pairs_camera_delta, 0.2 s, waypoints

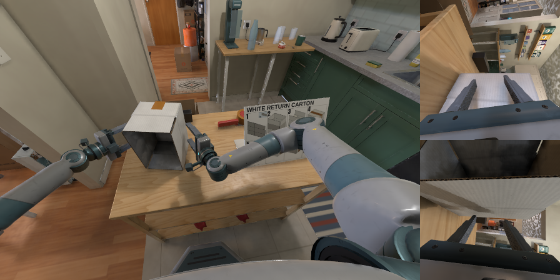R -98 -33 702, -48 -53 70, 2 -81 -59, 80. L -347 -44 713, 58 -48 66, 1 -81 -59, 80. Base. Head -8 48. Camera 643, 0 -67 -75

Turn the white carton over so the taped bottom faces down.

R: position x=-26 y=-3 z=+2 rotation rx=+0.2 ry=-0.7 rz=-0.8 | L: position x=+28 y=+3 z=-4 rotation rx=+0.5 ry=-0.6 rz=-0.8 | base forward=+0 left=+0 turn_left=+0.0 | head pan=+0.2 tilt=+0.0
